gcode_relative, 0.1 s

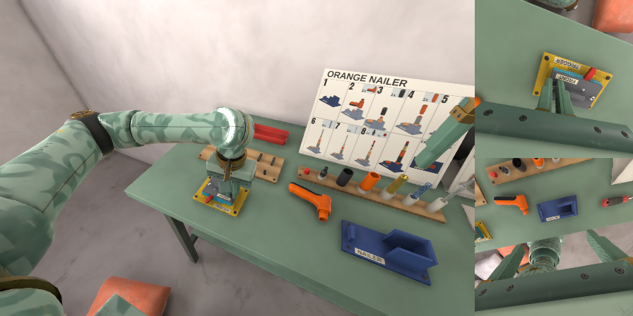R 469 -200 279, -1 -1 -100, 0 -100 0, 110. L 455 160 47, -1 0 -100, -8 100 0, 8. Base. Head 24 43. Camera 201 33 447, 67 29 -69, 40 -92 0

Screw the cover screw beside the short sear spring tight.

T2 G91 G1 X-0.4 Y-0.4 Z0.0 A0.1 B0.1 C-0.3 S4.9
